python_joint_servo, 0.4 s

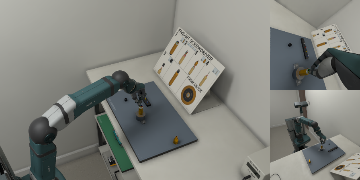R joints -7 3 86 52 -20, 584 67 126, 9 -20 -98, 92 39 0, 0, tips 15 39 124, 16 55 125, 6 44 71. Torso joints 322. Camera 4 -702 1068, 43 60 -67, 82 -57 1
arm.servo_j([-0.121, 0.054, 1.509, 0.899, -0.349])
arm.gripper.move(0.000)
arm.move_thumb(0.015, 0.039, 0.124)
arm.move_index(0.016, 0.055, 0.125)
arm.move_middle(0.006, 0.044, 0.071)
torso.move(0.322)

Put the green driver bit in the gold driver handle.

arm.servo_j([-0.121, 0.053, 1.524, 0.887, -0.349])
arm.move_thumb(0.015, 0.042, 0.123)
arm.move_index(0.016, 0.051, 0.124)
